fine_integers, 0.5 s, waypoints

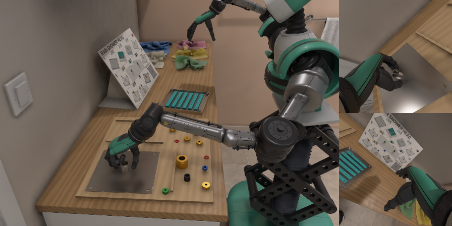R 400 -328 239, 0 0 -100, 100 0 0, 96, tips 15 -12 123, 21 106 124, 4 106 125, -13 107 122, -28 104 102. L 631 402 32, 0 -1 -100, -100 9 0, 39, tips 15 -20 125, 24 -74 126, 6 -75 125, -10 -40 66, -21 -39 60. Base. Camera 398 1110 625, 10 -87 -49, -99 -10 -3
39960,-32772,23874,-22193,-22182,3,9600,1496,-1204,12306,2109,10565,12424,396,10633,12532,-1253,10669,12162,-2815,10436,10222,63052,40186,3200,21149,-23118,159,3946,1514,-1962,12472,2371,-7355,12550,628,-7462,12497,-997,-4012,6608,-2106,-3886,5964,0,0,0

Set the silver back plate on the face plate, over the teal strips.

39957,-32762,23946,-22208,-22209,2,9600,1492,-1200,12307,2112,10562,12425,393,10631,12533,-1256,10666,12164,-2816,10434,10224,63057,40188,3220,21260,-23030,27,2116,1523,-2974,12475,2365,-6316,12553,592,-6615,12598,-1001,-4094,6622,-2161,-3872,5962,45,-52,4
